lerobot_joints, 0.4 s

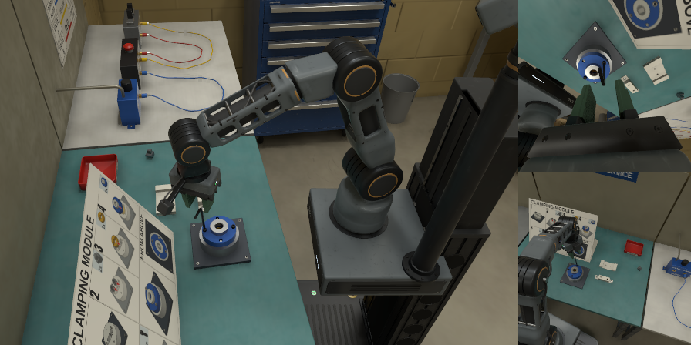R joints -15 16 101 -6 68 128, 471 93 176, -5 -11 -99, 93 -36 -1, 34. Torso joints 505. Base. Camera 390 777 903, -5 -73 -68, -100 3 4
{"j1.pos": -15.1, "j2.pos": 15.6, "j3.pos": 101.0, "j4.pos": -5.7, "j5.pos": 68.0, "j6.pos": 128.4, "grip.pos": 36, "t1.pos": 505.0, "forward.pos": 0.0, "left.pos": 0.0, "turn_left.pos": 0.0}

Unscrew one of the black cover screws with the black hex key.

{"j1.pos": -14.8, "j2.pos": 17.6, "j3.pos": 105.6, "j4.pos": -6.1, "j5.pos": 61.1, "j6.pos": 129.5, "grip.pos": 21, "t1.pos": 505.1, "forward.pos": 0.0, "left.pos": 0.0, "turn_left.pos": 0.0}
